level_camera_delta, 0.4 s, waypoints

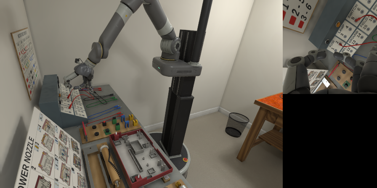R -385 366 806, -60 79 -13, 44 46 77, 19, tips 0 -22 158, 30 125 157, 0 20 160, -30 125 157. Base. Camera 609, 3 43 90, 100 -6 0

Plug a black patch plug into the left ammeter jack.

R520480560518485500499t500500500i500500500m500500500r500500500 B500500500
